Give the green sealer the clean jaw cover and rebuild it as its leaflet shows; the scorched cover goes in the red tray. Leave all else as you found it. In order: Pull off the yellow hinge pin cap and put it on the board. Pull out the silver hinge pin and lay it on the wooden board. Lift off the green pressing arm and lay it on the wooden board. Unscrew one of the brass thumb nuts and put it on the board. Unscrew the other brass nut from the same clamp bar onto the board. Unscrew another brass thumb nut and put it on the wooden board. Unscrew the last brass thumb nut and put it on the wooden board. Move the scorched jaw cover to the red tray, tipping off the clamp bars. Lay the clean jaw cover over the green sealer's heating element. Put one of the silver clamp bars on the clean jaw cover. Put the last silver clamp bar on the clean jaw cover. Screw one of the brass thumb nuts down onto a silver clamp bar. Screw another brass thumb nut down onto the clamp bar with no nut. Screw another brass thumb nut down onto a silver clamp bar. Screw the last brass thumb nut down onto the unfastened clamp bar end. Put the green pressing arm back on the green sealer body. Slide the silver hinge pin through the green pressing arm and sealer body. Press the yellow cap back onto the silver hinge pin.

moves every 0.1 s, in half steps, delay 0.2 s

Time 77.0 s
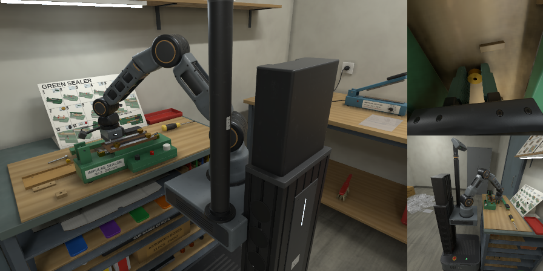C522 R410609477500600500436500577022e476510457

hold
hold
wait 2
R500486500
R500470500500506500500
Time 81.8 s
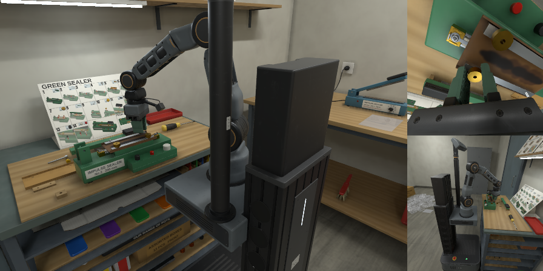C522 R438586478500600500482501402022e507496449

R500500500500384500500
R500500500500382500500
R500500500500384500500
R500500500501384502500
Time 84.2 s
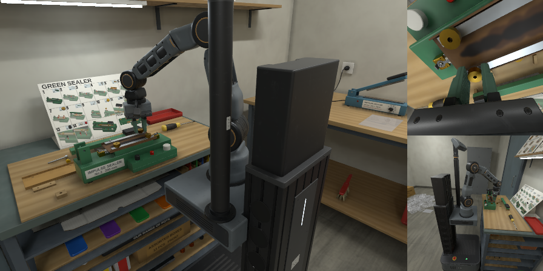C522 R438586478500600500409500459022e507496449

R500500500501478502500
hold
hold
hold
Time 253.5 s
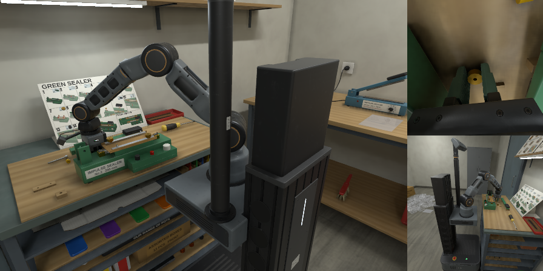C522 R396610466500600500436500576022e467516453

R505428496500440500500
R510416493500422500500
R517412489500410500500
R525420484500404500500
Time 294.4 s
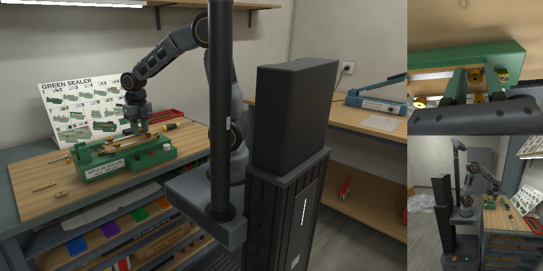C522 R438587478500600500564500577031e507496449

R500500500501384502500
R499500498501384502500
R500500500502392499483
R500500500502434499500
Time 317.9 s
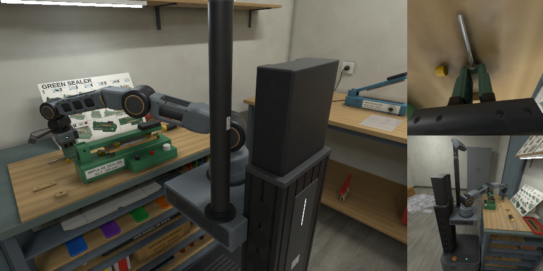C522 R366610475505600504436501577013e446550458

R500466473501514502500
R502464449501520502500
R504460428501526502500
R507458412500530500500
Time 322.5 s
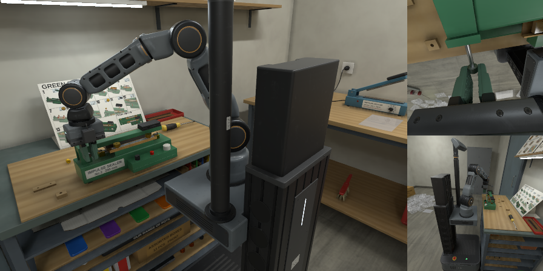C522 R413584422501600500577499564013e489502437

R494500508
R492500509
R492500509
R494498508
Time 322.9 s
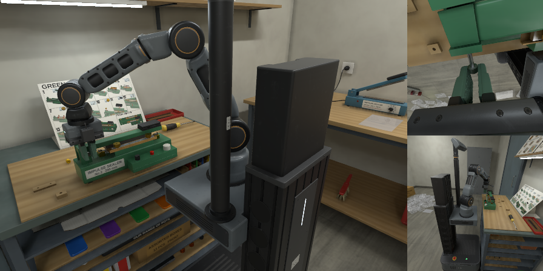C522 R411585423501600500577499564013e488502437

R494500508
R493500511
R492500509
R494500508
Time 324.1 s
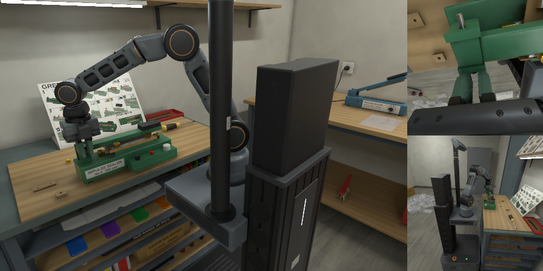C522 R407584428501600500577499564013e485504439

R500500500
hold
hold
hold
R500500500500500500514
R500500500500500500511
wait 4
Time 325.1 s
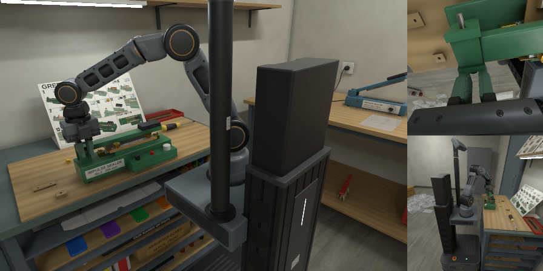C522 R407584428501600500577499564019e485504439

R502496499
R507484494
R507470494
R497458503
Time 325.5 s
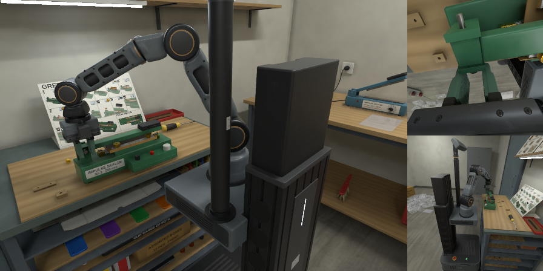C522 R407584428501600500577499564024e485503439

R482458518500500500505
R468470532
R452482548500500500504
R433486564
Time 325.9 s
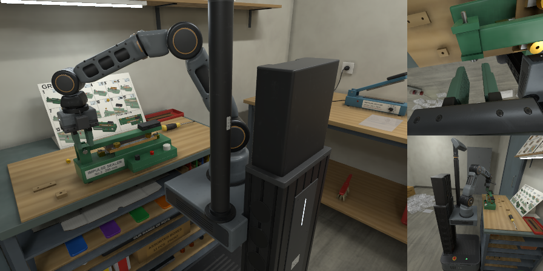C522 R407577428501600500577499564024e486503439

R422490575500500500506
R418494581
R418506581500500500505
R420528580
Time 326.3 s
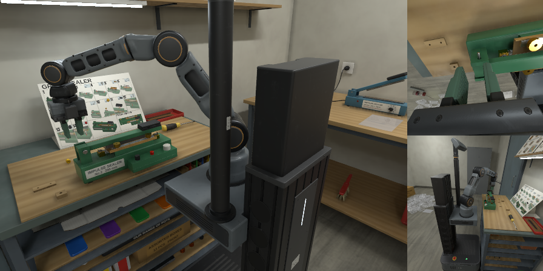C522 R394573440501600500577499564028e475509443

R425552572
R440578557
R456594542
R473596527
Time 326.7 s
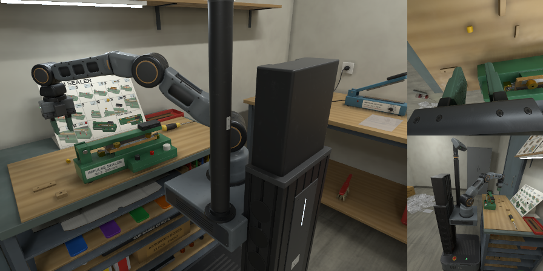C522 R374578460502600499577499564033e458526450

R485586513501500502504
R495562504
R498536501
R500514500
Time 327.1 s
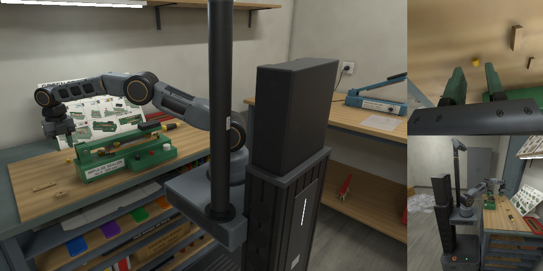C522 R368598466501600499577499564033e450539454

R500502500501500502497
hold
hold
hold
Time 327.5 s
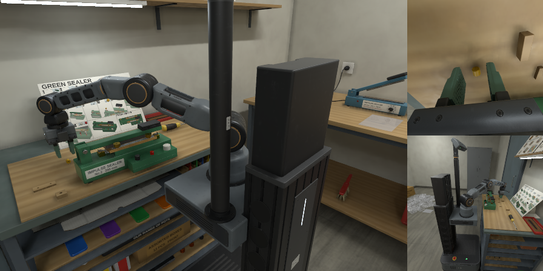C522 R367603466501600500577500564037e450540454

hold
hold
R502514499500502500495
R502528499
R500532500
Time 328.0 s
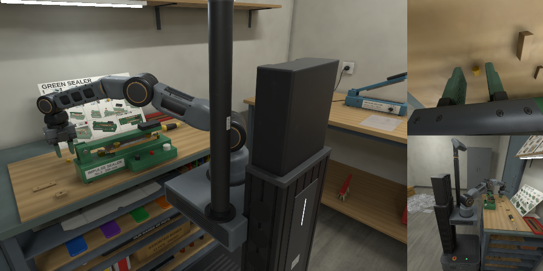C522 R367603466500600500577500564034e450539454

R500530500
R500518500
hold
hold
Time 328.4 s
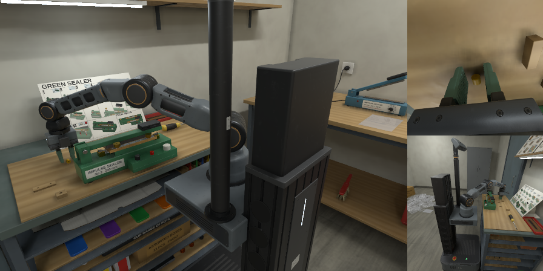C522 R368609466500600500577500563029e449541454

R500500500500500500478
hold
hold
hold
hold
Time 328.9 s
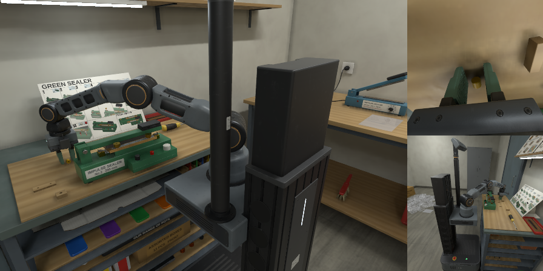C522 R368610466501600500577500563025e449541454

hold
hold
hold
R502484499
R507468496
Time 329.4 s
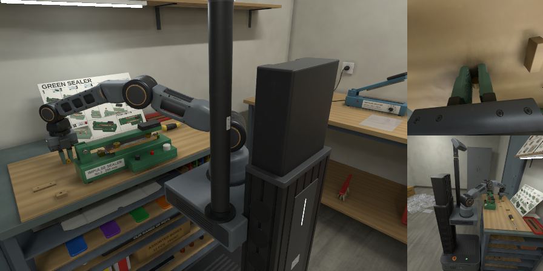C522 R368610466500600500577500563014e449541454

R524452482
R544442466
R561432453
R570428448
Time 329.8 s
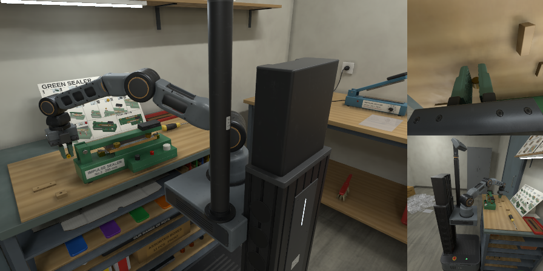C522 R370604464500600500577500563014e452535453

R564436454501498498500
R550450464
R531472476
R516486485
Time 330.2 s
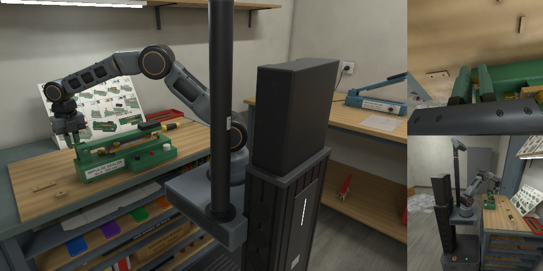C522 R385587453500600501577500564014e465517448

R509496489
R506500492
R503500497
hold
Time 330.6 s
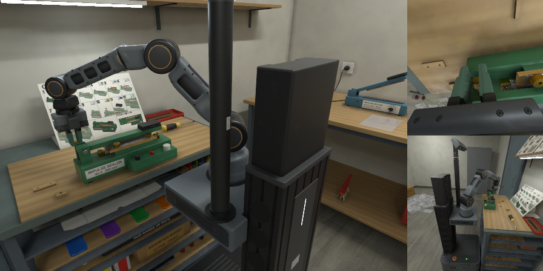C522 R389585450501600501577499564014e470513446

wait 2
R502498499
R505498496
R507500494
R507500494
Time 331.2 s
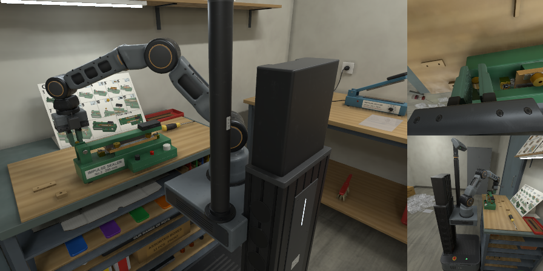C522 R389585449501600500577499564014e471512446

R507500494
R507500494
R504500493
R504500493
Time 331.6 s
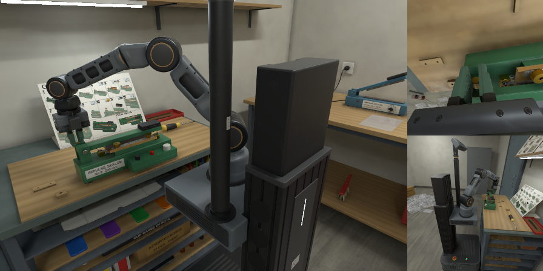C522 R391585448501600500577499564014e472511445

R505500494
R505500496
R505500496
R503498497
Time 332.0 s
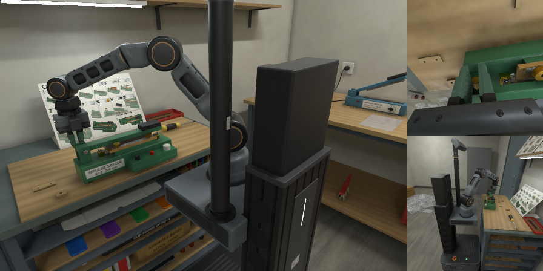C522 R392585447501600500577499564014e473511444

R501498498
hold
hold
hold
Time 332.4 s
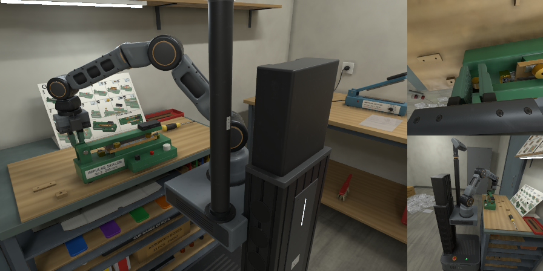C522 R392584446501600500577499564014e473510444

R500502500
R502502499
hold
R501500498
R501500498
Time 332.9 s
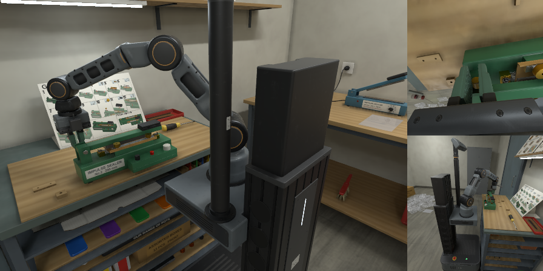C522 R393585446501600500577499564014e473510444

hold
hold
hold
hold
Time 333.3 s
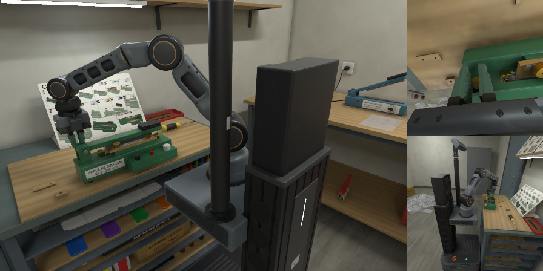C522 R393585445501600500577499564014e474510444

R500500500500500500514
R500500500500500500512
hold
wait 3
R501492502
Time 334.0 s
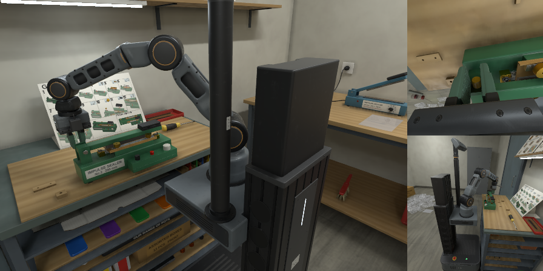C522 R393585445501600500577499564019e473510444

R501478502
R502468499500480500504
R503466497500446500500
R506468492500420500522
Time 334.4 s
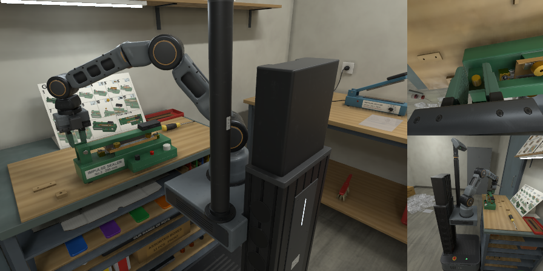C522 R393583446501600500577499564026e474510444

R512472484498404501500
R517484478500396500540
R523492472500396500540
R523502472500400500540
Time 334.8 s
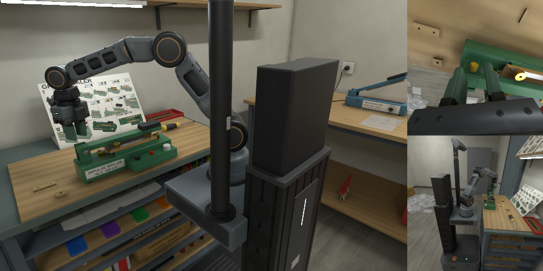C522 R394576444500600500531500595035e477508443

R519510480500408500540
R512514486500426500532
R506512492500450500500
R501508498500474500500
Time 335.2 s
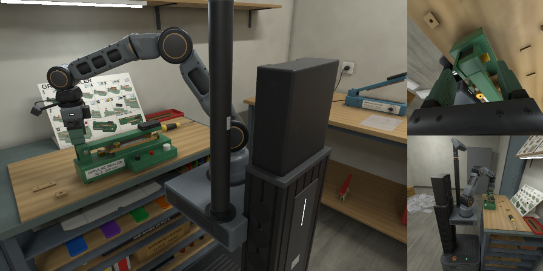C522 R399576438500600501457499590071e481505442

R498504501500490500500
R501502502
R501500502
hold
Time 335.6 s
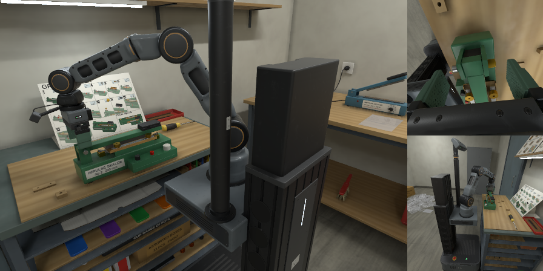C522 R400578437500600501435499576094e481505441

R500508500
R499524498
R499534498
R499534498498500501500
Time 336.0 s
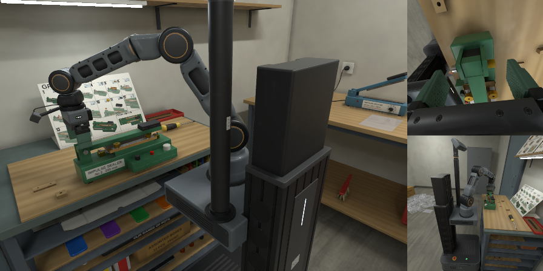C522 R400579437500600501436499576094e481505441

R500526500
hold
R500502500
R500500500500500500466
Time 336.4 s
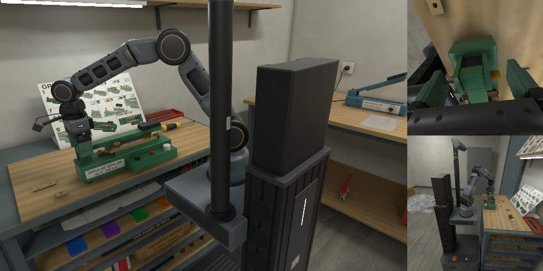C522 R399586437500600500436500576094e479507441

hold
hold
hold
hold
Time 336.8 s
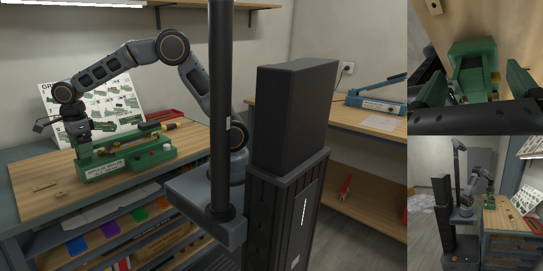C522 R399586437500600500436500576092e479507441

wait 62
R500500500500500500515
hold
hold
hold
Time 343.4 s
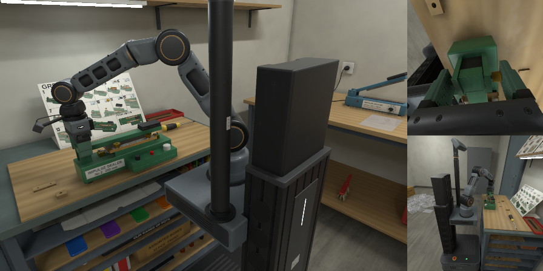C522 R399586437500600500436500576073e479507441

hold
hold
R500494500
R500478500
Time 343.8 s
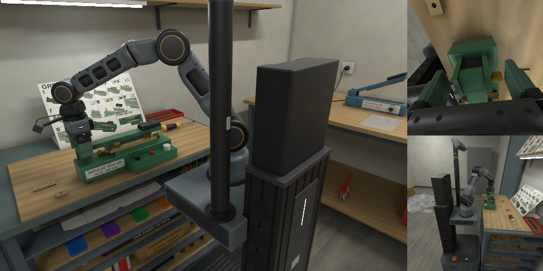C522 R399586437500600500436500576088e479507441

R504456501500504500500
R516430499500514500500
R534414496500524500505
R556416492500530500500
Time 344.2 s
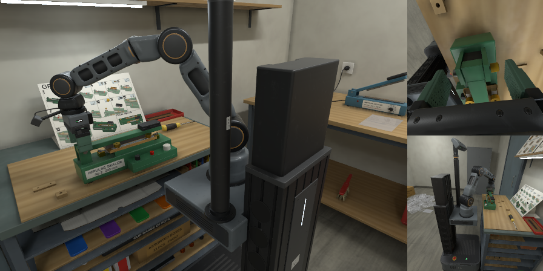C522 R400579437500600500438500578088e481506441

R562432492499528498506
R548456494499518498500
R528476496500510500500
R512490498
